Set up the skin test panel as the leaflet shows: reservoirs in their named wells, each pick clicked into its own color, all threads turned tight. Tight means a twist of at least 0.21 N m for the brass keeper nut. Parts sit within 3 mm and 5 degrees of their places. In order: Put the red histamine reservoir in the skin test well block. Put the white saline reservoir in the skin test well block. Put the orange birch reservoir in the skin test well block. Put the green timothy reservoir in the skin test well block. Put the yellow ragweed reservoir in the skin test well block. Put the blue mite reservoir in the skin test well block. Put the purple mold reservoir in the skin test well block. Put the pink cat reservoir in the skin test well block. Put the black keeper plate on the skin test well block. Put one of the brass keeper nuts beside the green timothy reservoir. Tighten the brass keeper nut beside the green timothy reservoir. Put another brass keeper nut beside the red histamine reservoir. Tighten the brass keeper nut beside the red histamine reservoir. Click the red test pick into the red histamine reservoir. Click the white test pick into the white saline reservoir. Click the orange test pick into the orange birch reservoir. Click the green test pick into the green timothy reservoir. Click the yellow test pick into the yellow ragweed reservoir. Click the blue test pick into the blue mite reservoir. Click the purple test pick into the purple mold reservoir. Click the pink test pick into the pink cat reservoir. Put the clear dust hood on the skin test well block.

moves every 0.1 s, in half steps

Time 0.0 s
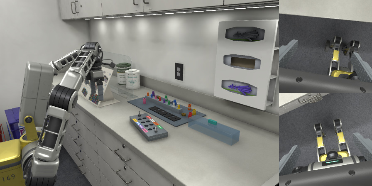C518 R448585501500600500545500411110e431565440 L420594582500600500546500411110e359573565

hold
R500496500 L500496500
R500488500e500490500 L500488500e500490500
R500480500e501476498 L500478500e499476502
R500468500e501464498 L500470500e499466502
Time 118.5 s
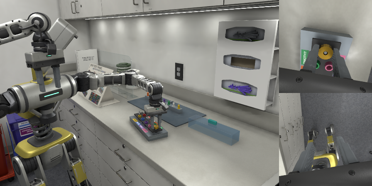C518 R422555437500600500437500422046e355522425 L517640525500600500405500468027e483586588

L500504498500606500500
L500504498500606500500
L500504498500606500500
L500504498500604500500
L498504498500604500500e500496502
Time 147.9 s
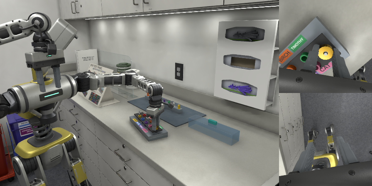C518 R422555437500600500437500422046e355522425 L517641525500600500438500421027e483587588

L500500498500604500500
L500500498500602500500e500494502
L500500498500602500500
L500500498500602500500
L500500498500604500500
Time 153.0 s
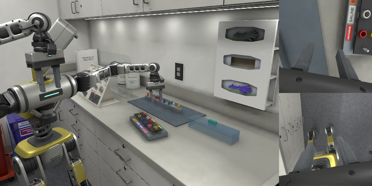C518 R422555437500600500437500422046e354522425 L523627590506598480403500474046e452579622

L508500555494462499500
L506500555494462499500
L506500557497462497500
L508500557497464497500
L508500557497464497500
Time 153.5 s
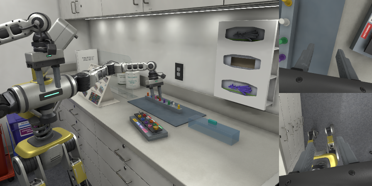C518 R422555437500600500437500422046e354522425 L525627605515597479419500442046e446578625

L508500557497462497500
L506500555497462497500
L506500557497462495500
L508500557499462496500
L508498557499462496500
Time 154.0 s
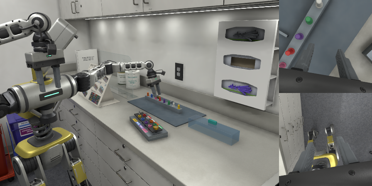C518 R422555437500600500437500422046e354522425 L527627621525596484445500416046e441577627

L508498557497462495500e489504504
L507500559497462495500e495508503
L507500559499462496500
L507500559499462496500
L505500559499462496500
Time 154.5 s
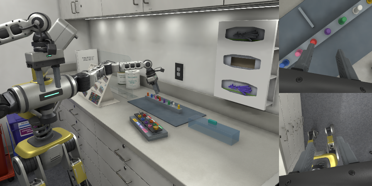C518 R422555437500600500437500422046e355522425 L528626637533594493479500402046e440578627

L505500559499462494500
L503500558501462494500
L499498559501462496500
L495498558501464496500
L493500558501464494500
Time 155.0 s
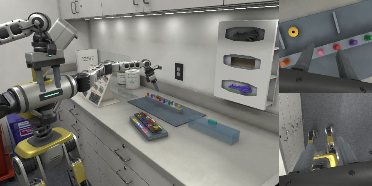C518 R422555437500600500437500422046e355522425 L529626651538593504511500401046e439577627

L491500559501462494500
L491498559501462494500
L489500557503464497500
L490502553503466497500
L492512545503470497500
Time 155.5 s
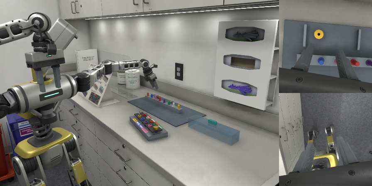C518 R422555437500600500437500422046e355522425 L526627668537591520547500412046e439576627

L494522536503478497500
L496526520500488498500
L498522508500494500500
L500512500
hold
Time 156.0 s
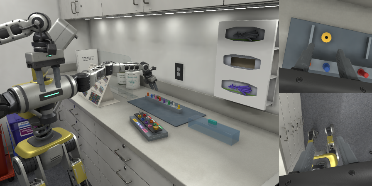C518 R422555437500600500437500422046e355522425 L525632672536590524554500416046e441577627

hold
L500500500
hold
Le498518502
Le497528503
Re500500500 Le500530500
Le500532498
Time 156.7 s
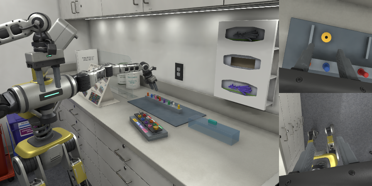C518 R422555437500600500437500422046e355522425 L525632672536590524554500416046e440582627

Le504528499
Le503530497
Le505532495
Le505526495
Le506528493
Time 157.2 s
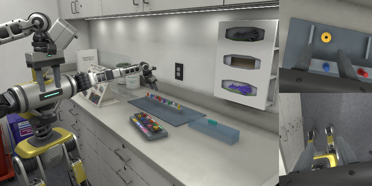C518 R422555437500600500437500422046e355522425 L525632672536590524554500416046e441590626

Le508530492
Le510524492
Le510526490
L502504502500500500496
L507510504
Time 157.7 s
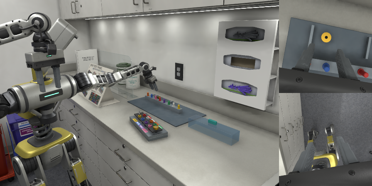C518 R422555437500600500437500422046e354522425 L525632672537590524554500416044e444597624

L513522507
L521538509
L526550512
L526554514
L520548513
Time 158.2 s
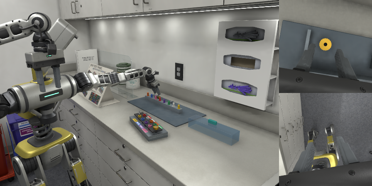C518 R422555437500600500437500422046e355522425 L530641675536590524554500416042e452595620

L516538510
L513528507
L509518506
L503510505
hold
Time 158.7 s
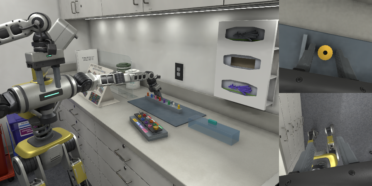C518 R422555437500600500437500422046e355522425 L533650677536590524554500416042e461593615

hold
L500500500500500500460
L500500500500500500460
L500500500500500500461
hold
hold
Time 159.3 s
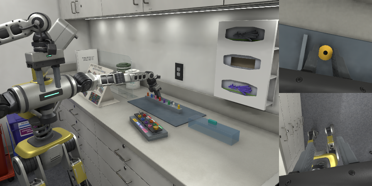C518 R422555437500600500437500422046e355522425 L533650677537590524554500416026e461593615

hold
L500488500
L500474500
L500452500
L500434500
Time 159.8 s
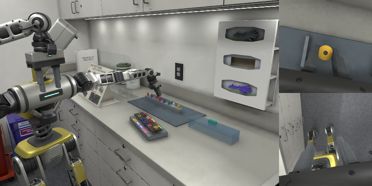C518 R422555437500600500437500422046e355522425 L533642677537590524554500416026e459591617

L498430489
L491434475500498500500
L483440465500494500500
L479462448500492500500
L473484430500492500500
